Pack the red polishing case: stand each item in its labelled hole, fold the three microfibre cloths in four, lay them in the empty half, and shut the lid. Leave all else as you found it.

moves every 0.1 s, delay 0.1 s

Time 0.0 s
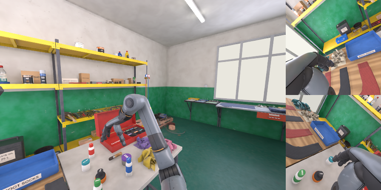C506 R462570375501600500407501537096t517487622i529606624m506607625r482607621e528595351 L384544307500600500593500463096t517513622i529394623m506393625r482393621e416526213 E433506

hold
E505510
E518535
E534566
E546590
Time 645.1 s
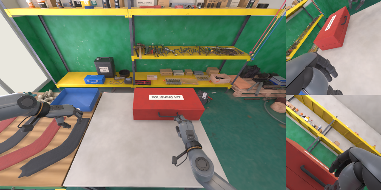C542 R546626330494572569493430571027t517525624i526569625m506569625r487540567e612600215 L413619324500600500428500431030t517477624i526430624m506430624r487460567e378529232 E500542

R509484482489498500500 L509495486500496500500
R507486485491498500500 L508496488500497500500
R504491490494499499500e517471507 L506498491499498500500
R502495495497500499500e517474514 L503499495
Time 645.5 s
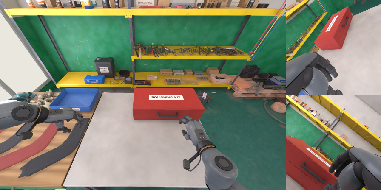C542 R549621324492580559490440580027t517525624i526569625m506569625r487540567e620585215 L417617319500600500431500428030t517477624i526430624m506430624r487460567e380526227 E500542

Re509486510 L501500498500499500500
hold
R501500500500500500500
hold
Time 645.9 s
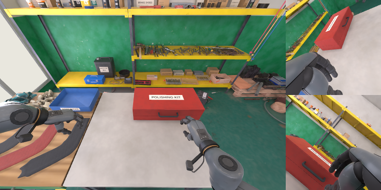C542 R550620323493581558490442581027t517525624i526569625m506569625r487540567e623581217 L417617318500600500432500427030t517477624i526430624m506430624r487460567e381526226 E500542

hold
Rt500498500i500502500m500502500 Lt500503500i500497500m500497500
Rt500492500i501507500m500508500 Lt500508500i501491500m500492500
Rt500487500i501513500m500513500 Lt500514500i501486500m500487500
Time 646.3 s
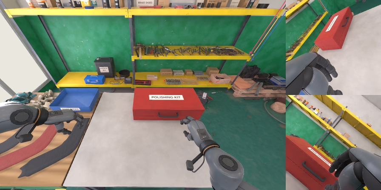C542 R550620323493581558490442581030t517524624i526570625m506570625r487540567e623581217 L417617318500600500432500427033t517478624i526429624m506428624r487460567e381526226 E500542

Rt500483500i502516500m500516500 Lt500517500i502484500m500484500
Rt500482500i502517500m500517500 Lt500518500i502483500m500483500
Rt500482500i502516500m500517500 Lt500517500i502484500m500483500
Rt500487500i501512500m500513500
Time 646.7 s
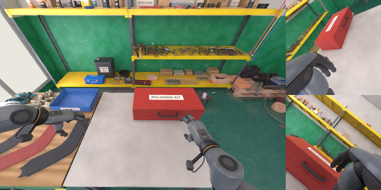C542 R550620323493581558490442581076t516501624i528593625m506593625r487540567e623581217 L417617318500600500432500427080t517501624i528405625m506405625r487460567e381526226 E500542

hold
hold
hold
hold
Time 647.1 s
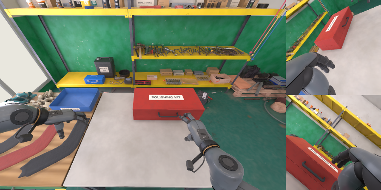C542 R550620323493581558490442581089t516494624i528600625m506600625r487540567e623581217 L417617318500600500432500427090t517507624i528400624m506400625r487460567e381526226 E500542

hold
hold
hold
hold
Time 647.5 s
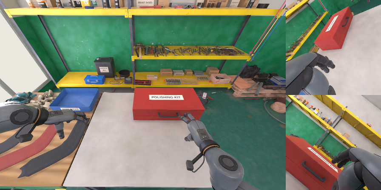C542 R550620323493581558490442581089t516494624i528600625m506600625r487540567e623581217 L417617318500600500432500427090t517507624i528400624m506400625r487460567e381526226 E500542

hold
hold
hold
hold
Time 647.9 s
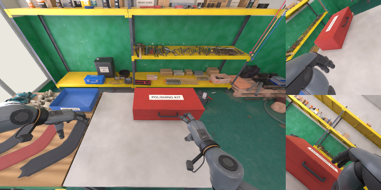C542 R550620323493581558490442581089t516494624i528600625m506600625r487540567e623581217 L417617318500600500432500427090t517507624i528400624m506400625r487460567e381526226 E500542

done
